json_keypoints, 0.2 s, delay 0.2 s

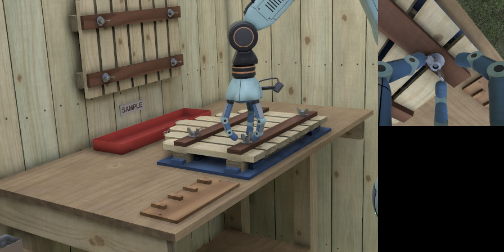R 338 152 92, -1 -1 -100, -12 99 0, 45, tips 0 -31 147, 26 15 147, -26 15 147. Base. Camera -211 1445 467, 47 -85 -24, -88 -47 -6
{"arm": {"points": [338.9, 152.4, 212.2, 342.0, 119.5, 92.4, 334.4, 184.0, 92.0], "thumb": [0.0, -30.7, 146.9], "index": [26.3, 15.0, 146.7], "middle": [-26.2, 15.4, 146.8]}, "base": [0.0, 0.0, 0.000]}

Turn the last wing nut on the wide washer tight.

{"arm": {"points": [321.8, 186.9, 213.3, 325.3, 153.9, 93.4, 317.4, 218.9, 93.2], "thumb": [0.0, -31.0, 146.9], "index": [26.7, 15.3, 146.7], "middle": [-26.5, 15.4, 146.8]}}
